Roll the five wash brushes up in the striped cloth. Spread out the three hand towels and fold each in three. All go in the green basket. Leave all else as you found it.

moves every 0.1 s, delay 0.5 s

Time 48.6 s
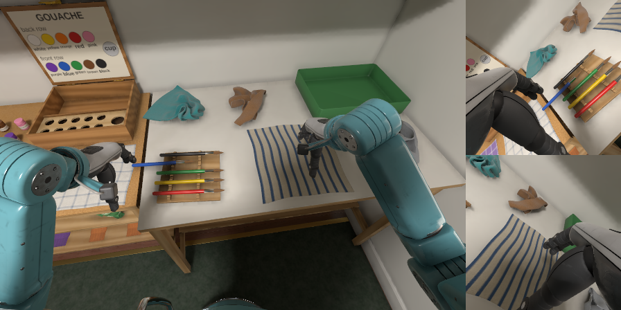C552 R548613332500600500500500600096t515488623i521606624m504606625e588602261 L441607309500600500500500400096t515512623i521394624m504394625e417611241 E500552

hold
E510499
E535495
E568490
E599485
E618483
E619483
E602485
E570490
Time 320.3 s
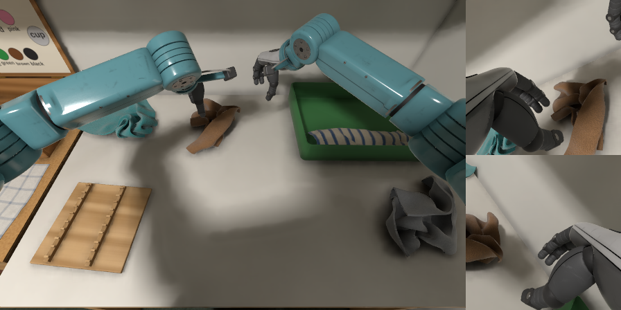C552 R522597380491599511464487592052t515513624i521581626m504580626e579559295 L479596359512599510531506405042t515482624i521425626m504425625e418559294 E500552

R483514501508494506500 L492525492498495501500
R484514500507494506500 L494523494498495500500
R490509500504496504500 L496515496
L498505499500499500500
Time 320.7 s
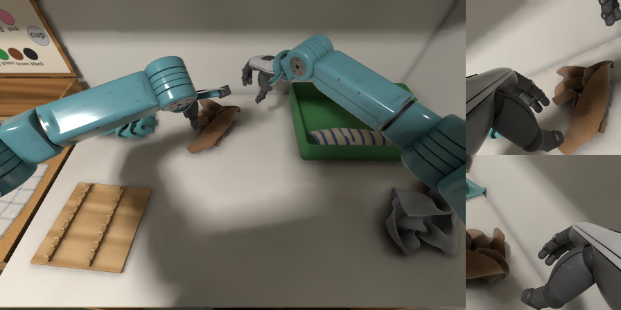C552 R514600381481596521455473585052t515513624i521581626m504580626e578565294 L475604354511599509538504408043t515482624i521424626m504424625e415564291 E500552

hold
hold
hold
hold
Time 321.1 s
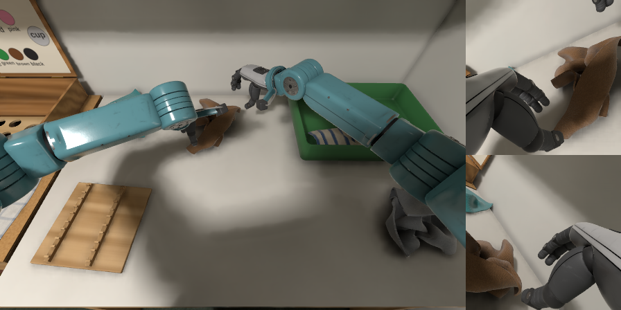C552 R508605382472592528451461578052t515513624i521581626m504580626e576571292 L472613351510599507544502410043t515482624i521424626m504424625e414568289 E500552

R500500500 L501500500
L501500501
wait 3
R498506501 L501505500m500499500
R497511501 L501511500t500501500
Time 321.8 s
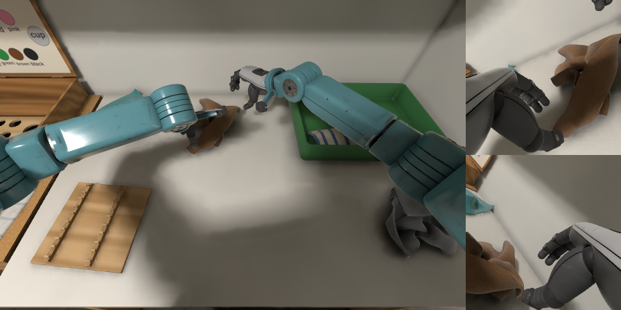C552 R507606382471591529450459577052t515513624i521581626m504580626e576571292 L472614351510599507545502411043t515482624i521424626m504424625e413569289 E500552

R497514501 L501514501
R498514502 L501513501i500499500
R498514502 L501513501
R498513501 L501514500m500499500
R498513502 L501514500
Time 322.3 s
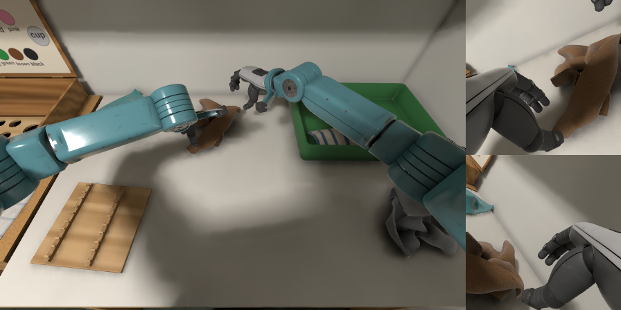C552 R507606382471591529450459577052t515513624i521581626m504580626e575571292 L472615351510599507545502411043t515482624i521424626m504424625e414569289 E500552

R498513502 L501513501t500501500
R497513502 L501513501
R498512501 L501512500e502502500
R498508501 L500507500
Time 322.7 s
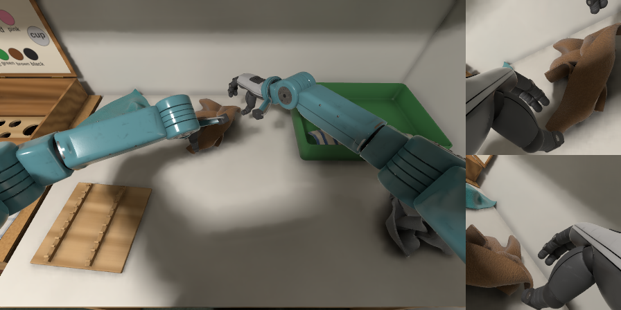C552 R505612383471591529450459577052t515513624i521581626m504580626e572573292 L472621351510599507545502411045t515483624i521423626m504423625e415572288 E500552

hold
R500500500
L500501500
Rt500503500i500497500m500497500 Lt500498500i500502500m500502500
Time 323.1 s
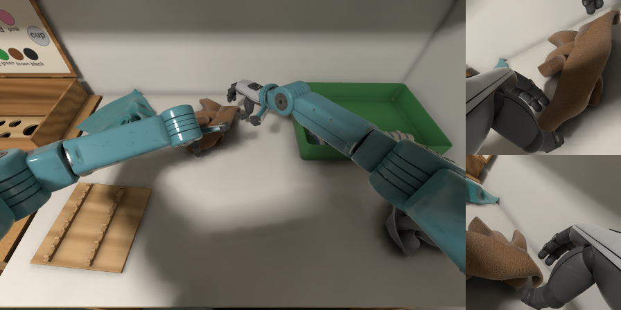C552 R504617384470591529450459577052t515513624i521581626m504580626e569574291 L473626351510599507545502411046t515483624i521423626m504422625e416575287 E500552

Rt500505500m500498500 Lt500496500i500503500
Rt500502500i500498500m500498500 Lt501490499i500506499m500503499
Rt500506499i500496499m500497499 Lt501486498i500509498m501505499
Rt500502500i500497500m500497500 Lt500500501i500501500m500502500
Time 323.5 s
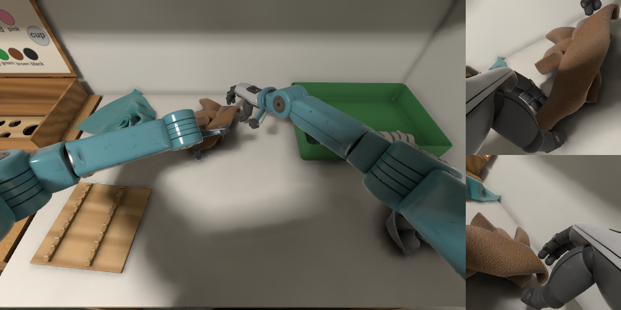C552 R504620384470591529450459577052t515513624i521581626m504580626e567575291 L473628351510599507545502411046t515484624i521423626m504423625e416575287 E500552

Rt500504500i500497500m500498500 Lt499502501i500500501
Rt500501500m500499500 Lm500501501
Rt500503500i500498500m500499500 Lt500498500i500501500m500500501
Rt500511498i500493499m500495499 L500500500t500493499i500504499m500502500
